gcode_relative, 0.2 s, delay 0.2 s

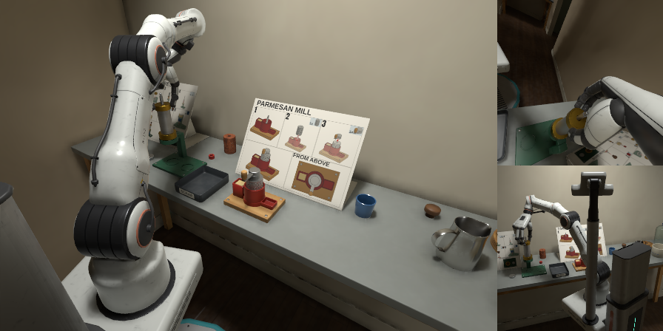R 616 188 1084, -1 0 -100, -45 89 1, 50, tips 22 31 177, 34 102 178, 9 102 178, -14 57 90, -30 56 81. Base. Camera -266 -343 1388, 84 20 -51, 22 -98 -1

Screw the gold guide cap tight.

G91 G1 X0.0 Y0.0 Z0.0 A-0.1 B0.0 C-11.1 S34.7
M100 (ring) 0.1 1.0 -2.2
M100 (little) 0.2 0.4 -1.0
